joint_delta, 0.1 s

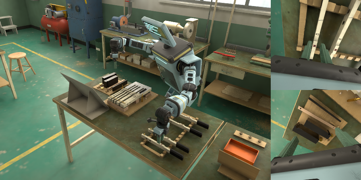R joints 126 54 -84 104 -81 102 -108, 490 -288 222, 0 0 -100, 35 94 0, 110. L joints 109 57 -86 40 89 -87 97, 550 631 71, -1 -1 -100, -92 -40 1, 26. Torso joints 412. Base. Camera 1156 1461 1032, -39 -77 -50, -90 44 1

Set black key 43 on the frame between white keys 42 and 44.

L499500500504497504506500
